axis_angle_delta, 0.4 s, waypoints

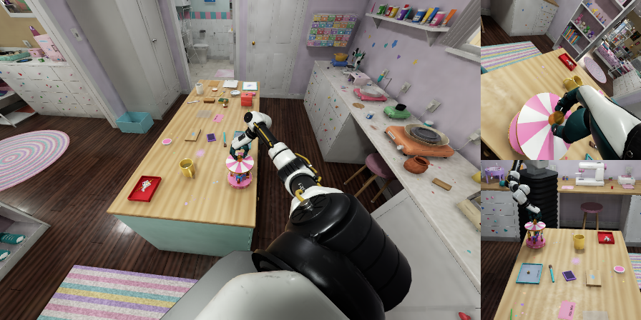R 481 -464 199, 0 0 -100, 58 81 0, 23, tips 14 26 125, 24 65 126, 6 63 126, -10 40 66, -21 39 59. Base. Head -44 47. Camera 49 -58 803, 50 -47 -73, -69 -72 0

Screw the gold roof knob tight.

position: -0.1 -0.2 -0.1; rotation: -0.01 0.00 -1.00 37.3; gripper: 0.5; thumb: 0.2 1.6 -0.4; index: -0.1 -0.8 -0.2; middle: 0.0 -0.9 -0.3; ring: 0.0 0.0 -0.3; little: 0.0 0.0 -0.2
base: 0.0 0.0 0.0
